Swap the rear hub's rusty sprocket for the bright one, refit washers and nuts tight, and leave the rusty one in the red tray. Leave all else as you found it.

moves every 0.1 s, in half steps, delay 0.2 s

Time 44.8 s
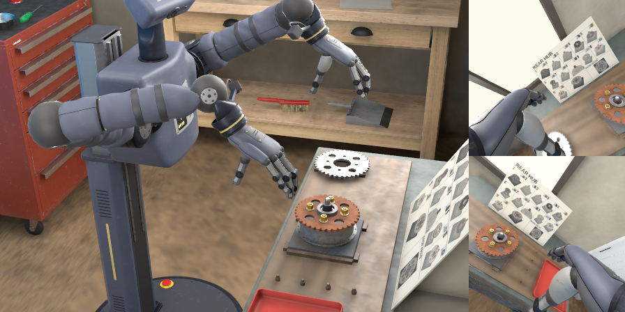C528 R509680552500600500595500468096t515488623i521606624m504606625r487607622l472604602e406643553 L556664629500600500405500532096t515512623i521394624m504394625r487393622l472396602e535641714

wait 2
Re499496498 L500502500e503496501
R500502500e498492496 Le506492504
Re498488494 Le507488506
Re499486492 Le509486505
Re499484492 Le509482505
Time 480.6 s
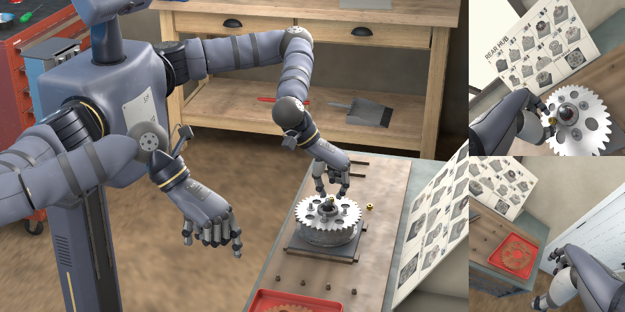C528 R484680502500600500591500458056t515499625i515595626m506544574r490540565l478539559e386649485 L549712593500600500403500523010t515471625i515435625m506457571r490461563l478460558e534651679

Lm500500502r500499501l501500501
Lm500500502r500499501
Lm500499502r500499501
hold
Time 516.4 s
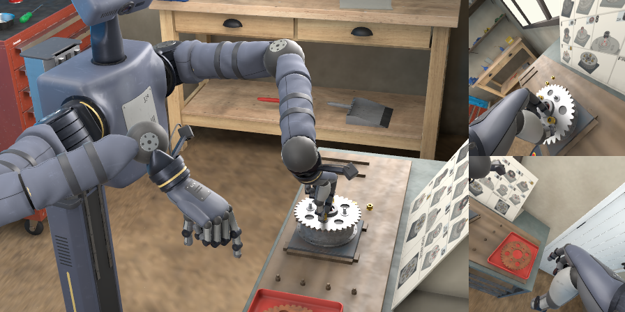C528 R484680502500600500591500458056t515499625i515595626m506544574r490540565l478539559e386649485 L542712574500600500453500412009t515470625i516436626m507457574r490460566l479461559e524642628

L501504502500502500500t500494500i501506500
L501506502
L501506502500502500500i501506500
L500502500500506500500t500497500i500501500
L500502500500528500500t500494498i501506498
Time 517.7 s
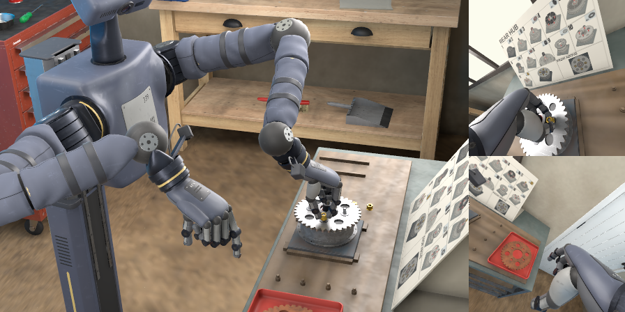C528 R484680502500600500591500458056t515499625i515595626m506544574r490540565l478539559e386649485 L542713575500600500400500500000t515465624i517442625m507457569r490460561l479460555e530633651

L500500500500604500500t502485495m500500497r500499497l500499498e508504581
L501500502498588501500
L501498502498566501500
L502500499498536501500m500499498r500499499l500499499
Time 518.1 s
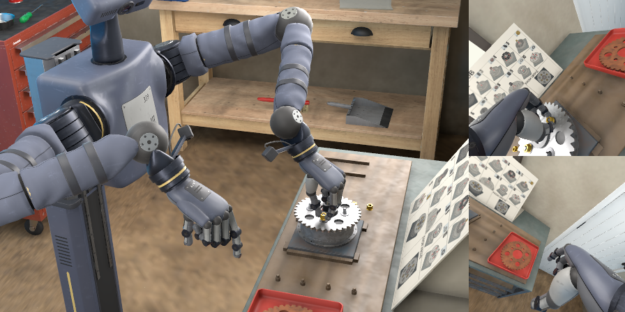C528 R484680502500600500591500458056t515499625i515595626m506544574r490540565l478539559e386649485 L542713575501600501429500571000t515465624i516442626m507456566r490459558l479460553e532633667

hold
hold
L502498499501500502500r500499499
hold
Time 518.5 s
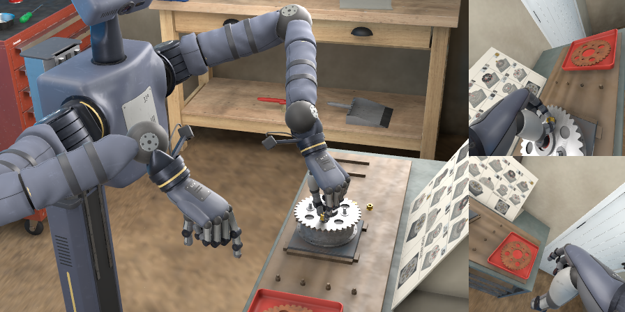C528 R484680502500600500591500458056t515499625i515595626m506544574r490540565l478539559e386648485 L542713575501600500447501585001t516465624i516442626m507455563r490458557l478459552e532634670

L500500500500500500500
hold
hold
L500496500t501489496i502511496
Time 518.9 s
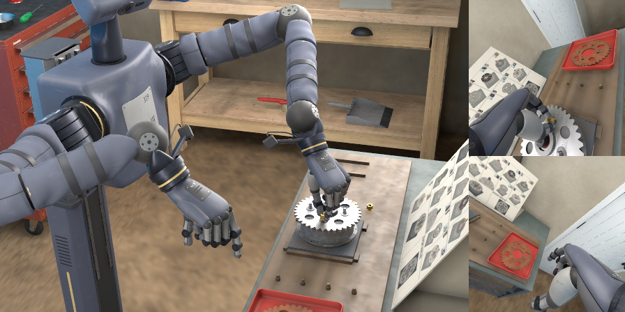C528 R484680502500600500591500458056t515499625i515595626m506544574r490540565l478539559e386648485 L542713575500600500448500585001t516465624i516442626m507455563r490458556l478458551e532634670

L500494500500496500500t500496499i500504499
L500494500500476500500t500501500i500499500e497490488
L500496500500450500500t500502500i500498500
L498498501500424500500t500503500i499497500
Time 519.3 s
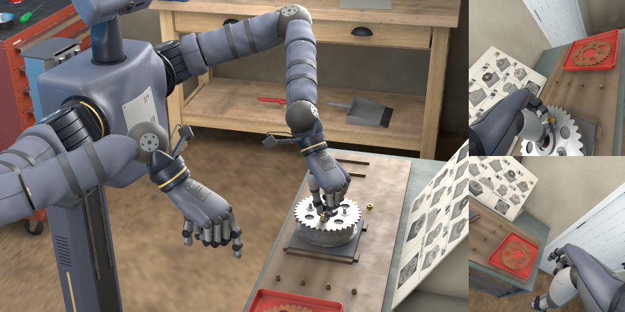C528 R484680502500600500591500458056t515499625i515595626m506544574r490540565l478539559e386649485 L542713575500600500441500581003t516466625i516441626m507455563r490457556l478458551e532633669

L498500501500408500500t500503500i499496500e495494431
L500500500502400499500t500503500i499495500m500500502r500500503l500501501
L500500500502398499500m500501507r500501504l501502505e484500407
L497502499502398499500i500499500m500501505r500502507l500501504
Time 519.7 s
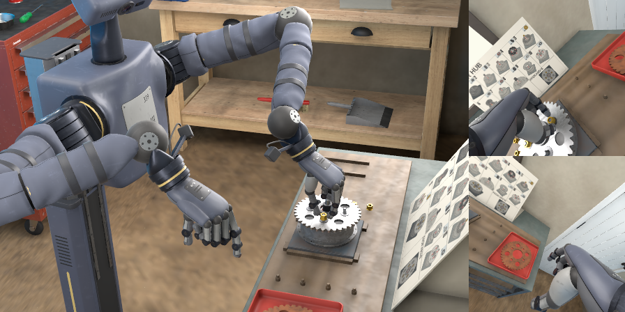C528 R484680502500600500591500458056t515499625i515595626m506544574r490540565l478539559e386648485 L543712575500600499404500529009t515470625i515437626m507455564r490458556l478459552e531632656

L500500500502398499500r500501504l500501503e480516413
L498502501501398502500m500501504r500500504l500500502
L498502501501402502500r500500502e479526431
L498502501503414501500l501500502
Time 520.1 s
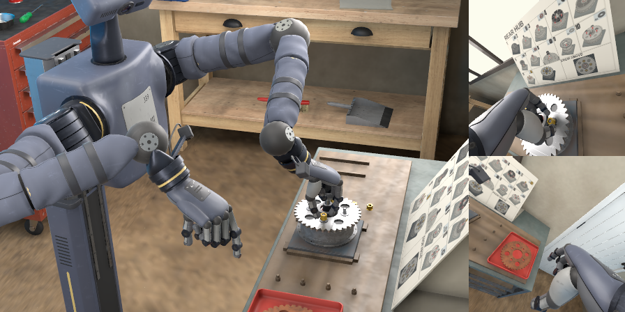C528 R484680502500600500591500458056t515499625i515595626m506544574r490540565l478539559e386648485 L542712575500600499415499447009t515471625i515436626m507457570r490459563l478460556e527636639

L498500501502428499500m499500502r500500502
L498502501500450500500m499499502r500500502l500500502
L501502502501468502500
L501500502501484502500r500501501
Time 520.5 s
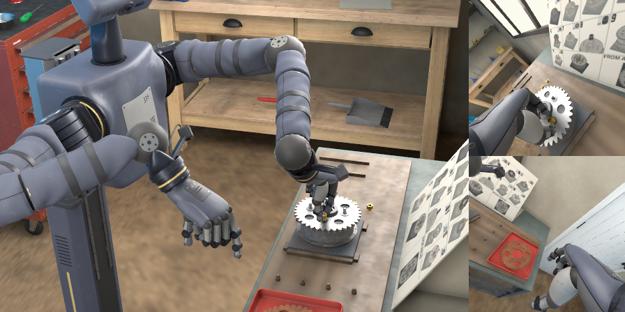C528 R484680502500600500591500458056t515499625i515595626m506544574r490540565l478539559e386649485 L542712574500600500447500415009t515471625i515436626m506457573r490459565l479460558e524641629

hold
Ll501501501
Li499499500
hold
Li499498500
L501502502
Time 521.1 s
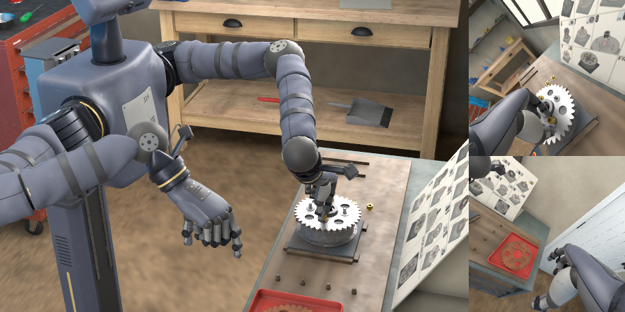C528 R484680502500600500591500458056t515499625i515595626m506544574r490540565l478539559e386649485 L542712575500600500453500412009t515471625i515437625m506457574r490460566l479461560e524642628

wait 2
L501506502t500495500i500503500
L500508500500502500500t500494500i501504500
L500508500
L500504500500506500500t500495500
L501502502500526500500t500496498i500502499l500500499
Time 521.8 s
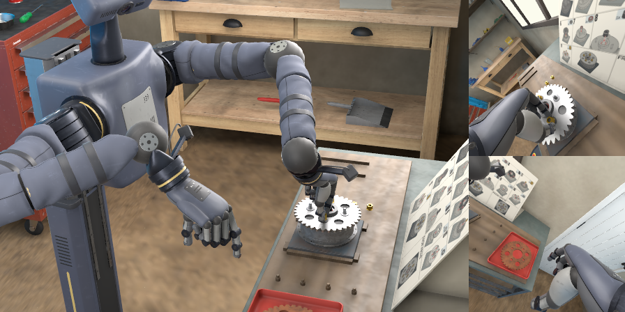C528 R484680502500600500591500458056t515499625i515595626m506544574r490540565l478539559e386649485 L542713575500600500452500412003t515466625i516441625m506457574r490460566l479461560e524643628

L501502502500552500500t501491497i501507498m500500498r500500498l500500498e508476525
L503502501500580500500t501486495i502513496m500500497r500500497l500500497
L501500502500598500500l501500497
L501498502498604501500t501486495m500500497r500500497e520466572
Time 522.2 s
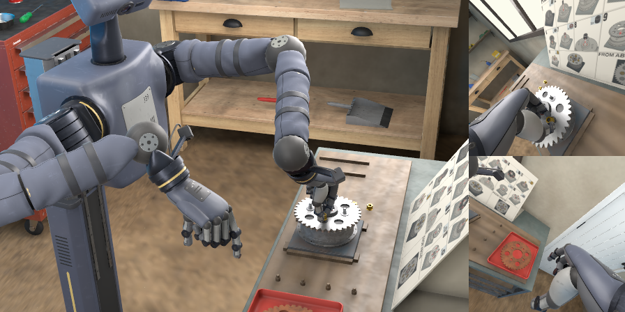C528 R484680502500600500591500458056t515499625i515595626m506544574r490540565l478539559e386648485 L542714575500600501423500436001t516465624i516442625m506457572r491460565l479461558e526638633

L501500502498606501500m500500497r500500497l501499497
L500500500500608500500t501485495m500500497e519480590
L500500500500608500500m500500497r500500497l500500498
L501500502498606501500i502512495m500500497r499500497l500500498e513498592
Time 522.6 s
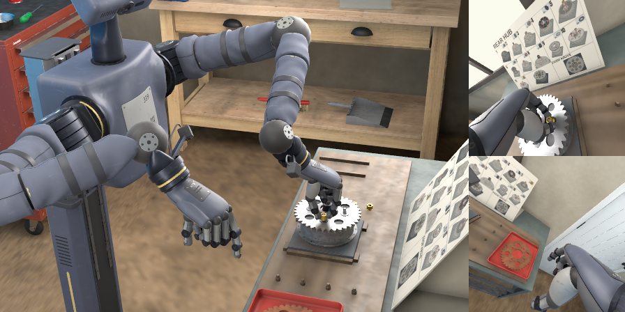C528 R484680502500600500591500458056t515499625i515595626m506544574r490540565l478539559e386649485 L542714575500600501402500521001t516465624i516442625m506456569r491460561l480460554e530633650

L501500502498602501500
L501500502498588501500t501486495m500500497r500499498l500499498
L503498501498568501500
L503498501498538501500e498496516
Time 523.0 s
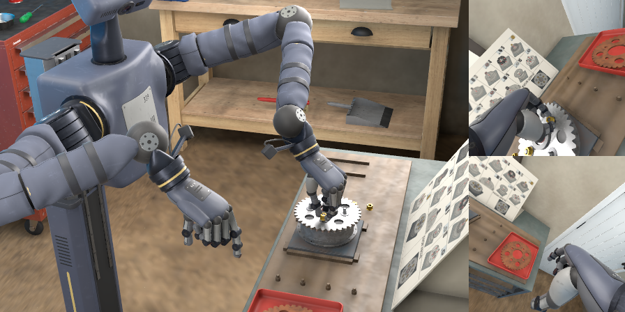C528 R484680502500600500591500458056t515499625i515595626m506544574r490540565l478539559e386648485 L542714575500600500439500579000t516464624i517441625m506456565r490460558l479460552e532633667

Lt501488496m500499498r499499499l500499499
L502498499
Lt500490497i501511496
Lr500499499l500499499
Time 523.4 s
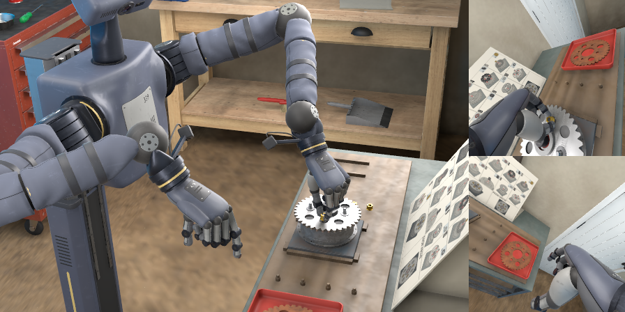C528 R484680502500600500591500458056t515499625i515595626m506544574r490540565l478539559e386648485 L542714575500600500448500585001t516465624i516442625m506455563r490459557l478459551e532633670

hold
Lt500494498i501505498
L501494502t500499500i501500500r500501501l500501501
L501494502500486500500t500501500i500498500
L500494500500464500500t500503500i500497500
L500498500500438500500
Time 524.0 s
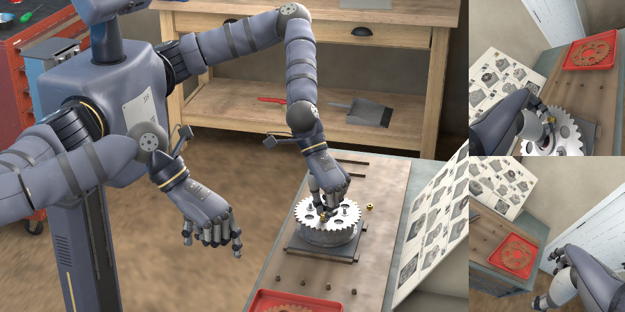C528 R484680502500600500591500458056t515499625i515595626m506544574r490540565l478539559e386648485 L543713575500600500441500581004t516466625i516440625m506455563r490459557l478459551e532632670

L499500498502416499500e496494439
L499502498502402499500t500502500i499499500m500500502r500500502l501500501
L499500498500398500500t500502500i499499500m500501507r500500504e486494410
L497502499500398500500r500501503l501502503
